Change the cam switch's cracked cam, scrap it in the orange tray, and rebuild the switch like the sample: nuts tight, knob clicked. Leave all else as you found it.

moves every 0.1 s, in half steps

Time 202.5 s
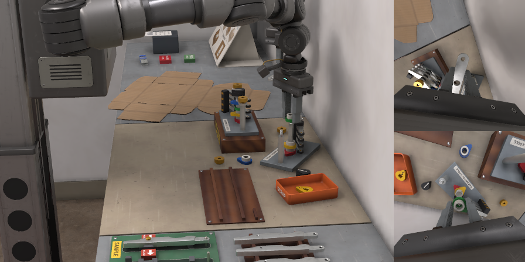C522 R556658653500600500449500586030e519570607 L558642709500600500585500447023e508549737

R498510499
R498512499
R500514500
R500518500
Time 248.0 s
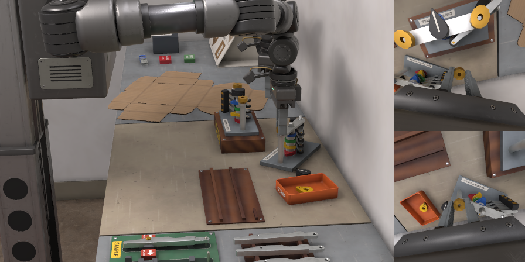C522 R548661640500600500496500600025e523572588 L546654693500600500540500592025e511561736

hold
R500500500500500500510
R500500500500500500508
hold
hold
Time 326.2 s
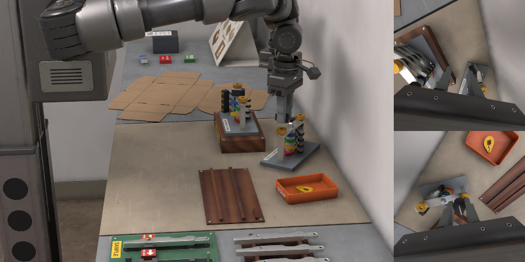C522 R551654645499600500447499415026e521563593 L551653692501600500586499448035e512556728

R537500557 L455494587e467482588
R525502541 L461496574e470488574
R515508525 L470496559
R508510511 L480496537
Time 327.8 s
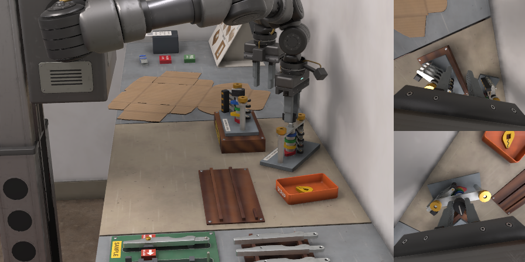C522 R556658653499600500448500415026e519568607 L543652709500600500586500448035e504553747

R501514498
R500512500
R500512500
R500512500
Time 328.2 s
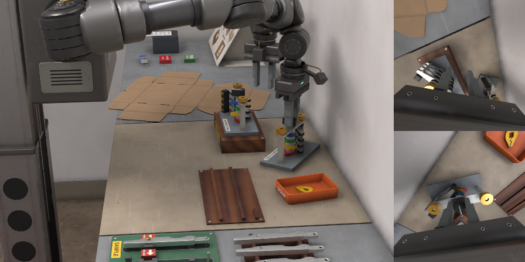C522 R556661653499600500448500415026e519570608 L543652709500600500586500448035e504553747

R500514500
R500516500
R498520499
R498522499500500500500
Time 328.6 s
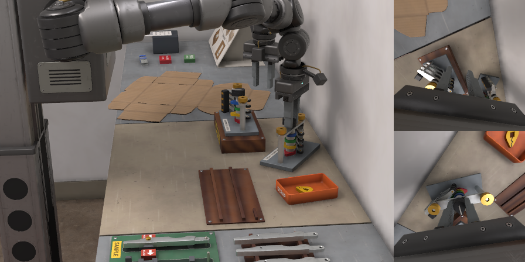C522 R556661653500600500447501415026e519571608 L542652709500600500586500448035e504553747

hold
hold
R498526499
R498528499
R498534499
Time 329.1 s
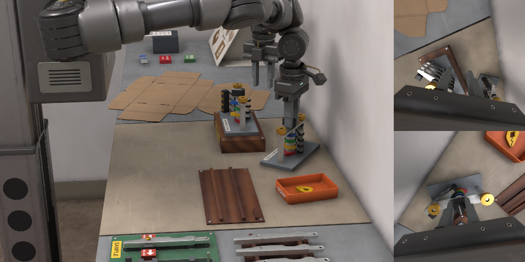C522 R556661653501600501447501415026e519571607 L542652709500600500586500448035e504553747

R498538499499500502500
R498540499
R498542499
hold
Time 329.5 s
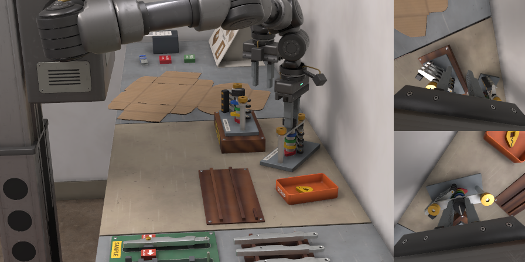C522 R556661653501600500447501415026e519572608 L542652709501600500586500448035e504553747

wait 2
R498536499
R498528499
R498518499
R498508499
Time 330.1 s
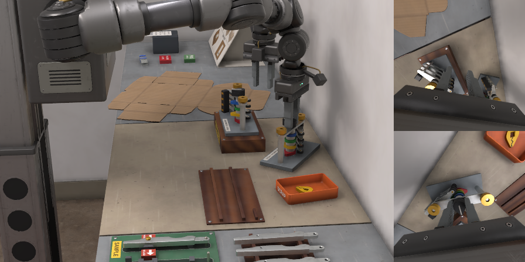C522 R556661653500600500447501415026e519571607 L542652709500600500586500448035e504553747

R498502499
R498496499
R498494499
hold
hold
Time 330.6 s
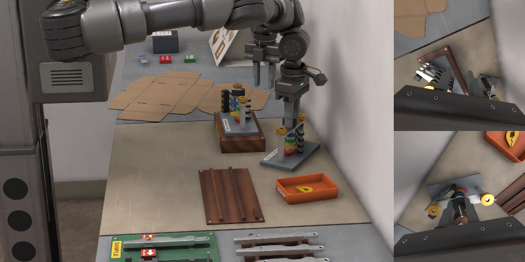C522 R556661653500600500447500415026e519571607 L543652709500600500586500448035e504553747

R498498499
hold
hold
hold
L498500499
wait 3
R498500499500500500510
hold
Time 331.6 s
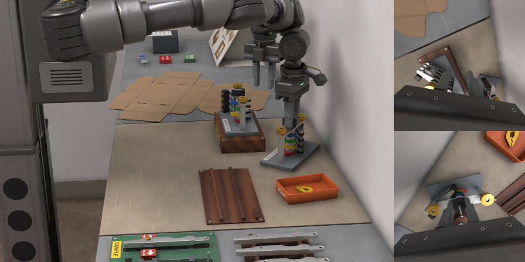C522 R556661653500600500447500415028e519571607 L543652709500600500586500448035e504553747

hold
hold
R500496500
R500482500
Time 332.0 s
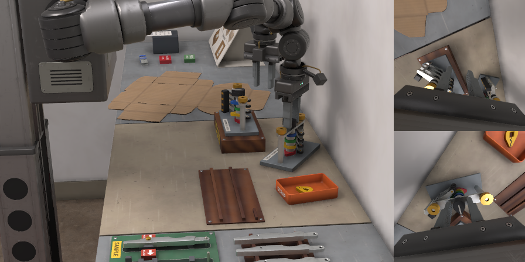C522 R556660653500600500447500415036e519571607 L543652709500600500586500448035e504553747

R500468500
R497464496
R494468490
R485476475
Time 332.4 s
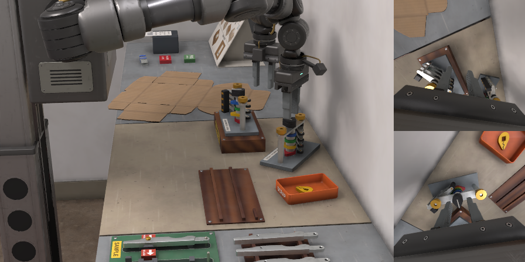C522 R555653651500600500447500415036e519566605 L543652709500600500586500448035e504553747

R475482459
R464480436
R454474423e508454404
R448470414e499448400
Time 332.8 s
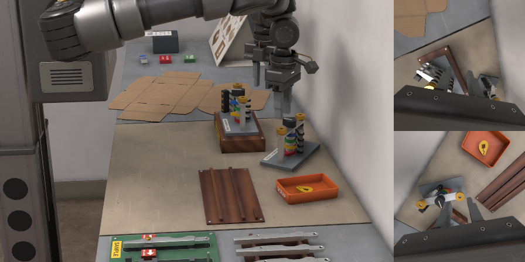C522 R547649638500600500447500415036e521560588 L543652709500600500586500448035e504553747

R446470413e494460400
R452474424e493474412
R462480440
R476488458
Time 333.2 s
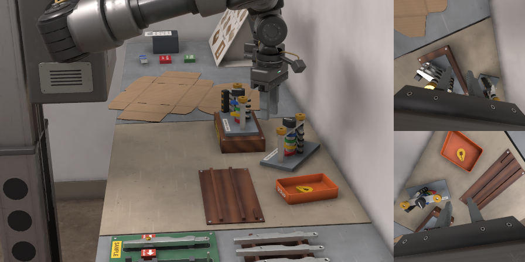C522 R537644623500600500447501415036e520553570 L543652709500600500586500448035e504553747

R485492475
R492496489
hold
hold
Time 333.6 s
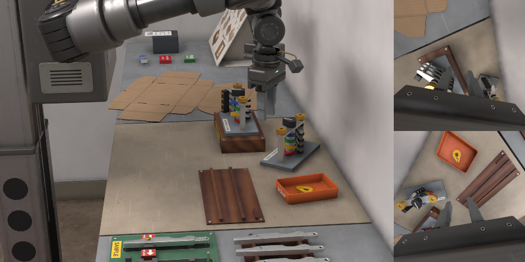C522 R536643621500600500447500415036e519552566 L543652709500600500586500448035e504553747

hold
hold
hold
hold
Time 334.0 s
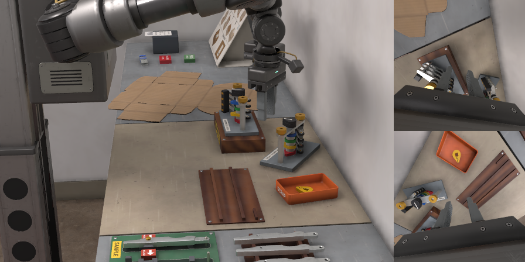C522 R536643621500600500447500415036e519552566 L543652709500600500586500448035e504553747

hold
hold
hold
hold
